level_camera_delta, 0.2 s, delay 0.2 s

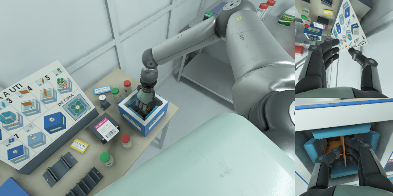R -11 679 403, -9 99 -12, -65 -15 -74, 0, tips 0 -9 144, 23 6 146, 0 6 147, -23 7 146. L -589 374 39, 24 70 67, -94 0 34, 24, tips 0 21 145, 23 -20 147, 0 -20 147, -23 -20 147. Base. Camera 786, 0 82 57, 100 0 0

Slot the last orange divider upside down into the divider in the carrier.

R500502500500500500500t500516492i500492496m500489495r500492497 L500500500500500500499t500500500i500500500m500500500r500500500 B500500500
